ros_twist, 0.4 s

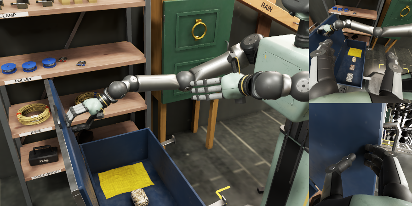R 906 -246 1087, 88 12 -47, 46 5 88, 21, tips 0 -21 145, 23 19 146, 0 17 146, -23 15 145. L 458 61 1334, 16 -91 -39, -99 -17 0, 126, tips 0 76 145, 23 -74 147, 0 -74 147, -23 -74 147. Camera 935 799 1761, -30 -81 -50, -94 35 0

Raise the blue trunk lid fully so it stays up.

right_twist: {linear: {x: -0.065, y: -0.002, z: 0.020}, angular: {x: 0.00, y: 0.01, z: 0.00}}
right_gripper: {position: 0.068}
right_thumb: {thumb_x: 0.000, thumb_y: -0.036, thumb_z: 0.000}
right_index: {index_x: 0.000, index_y: 0.049, index_z: -0.006}
right_middle: {middle_x: 0.000, middle_y: 0.054, middle_z: -0.008}
right_ring: {ring_x: 0.000, ring_y: 0.060, ring_z: -0.015}
left_twist: {linear: {x: 0.009, y: 0.000, z: -0.003}, angular: {x: 0.00, y: 0.00, z: 0.00}}
left_gripper: {position: 0.126}
left_thumb: {thumb_x: 0.000, thumb_y: 0.000, thumb_z: 0.000}
left_index: {index_x: 0.000, index_y: 0.000, index_z: 0.000}
left_middle: {middle_x: 0.000, middle_y: 0.000, middle_z: 0.000}
left_ring: {ring_x: 0.000, ring_y: 0.000, ring_z: 0.000}
